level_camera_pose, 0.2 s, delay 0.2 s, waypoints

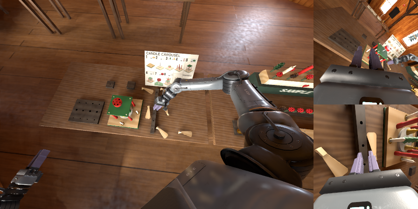R -6 808 282, -49 84 -24, -86 -51 -2, 19. L -555 564 -35, 8 31 95, 88 -47 8, 24. Base. Head -35 69. Camera 873, 0 93 36, 100 0 0
R499702320451584476414449498019 L361641241508531595588453508024 B500500500 E500500

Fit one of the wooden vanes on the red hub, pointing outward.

L362641241
